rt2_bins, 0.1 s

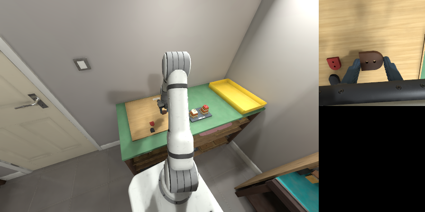R 543 -184 892, 1 1 -100, -9 -100 -1, 48. Base. Head -25 45. Camera -2 116 1578, 64 -30 -71, -42 -91 0

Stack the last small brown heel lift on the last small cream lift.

0 123 115 130 129 128 154 157 128 128 128 128 128
